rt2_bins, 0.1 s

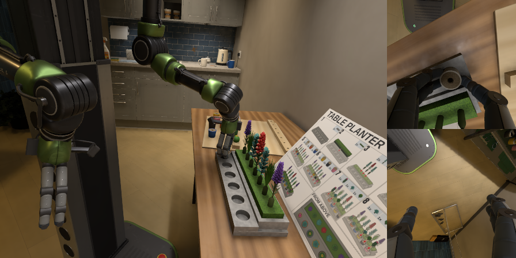R 137 -267 119, 7 -35 -93, 89 -40 22, 126, tips 0 -75 146, 12 74 147, -12 74 147. L 357 259 54, -1 -3 -100, 3 100 -3, 30, tips 0 24 145, 12 -23 146, -12 -23 146. Base. Camera 542 -451 453, -38 83 -40, 89 44 6

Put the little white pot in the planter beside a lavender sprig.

0 128 128 128 128 128 128 0 128 128 128 128 128 128 128 128 128 128 128 128 128 128 128 199 128 132 129 128 124 129 128 124 129 128 128 128
